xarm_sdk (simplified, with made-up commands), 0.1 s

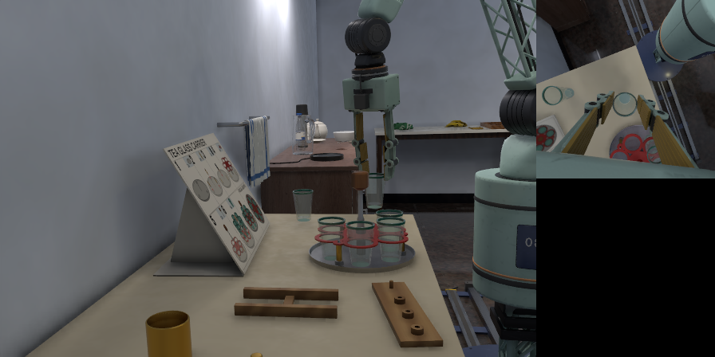R 185 -420 160, -13 5 -99, 46 89 -1, 57. Camera 1535 -396 358, -96 -22 -16, -22 97 -4
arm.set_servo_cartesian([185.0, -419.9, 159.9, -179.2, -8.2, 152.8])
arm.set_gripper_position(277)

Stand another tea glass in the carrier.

arm.set_servo_cartesian([235.4, -430.1, 166.8, -180.1, -6.9, 161.9])
arm.set_gripper_position(262)
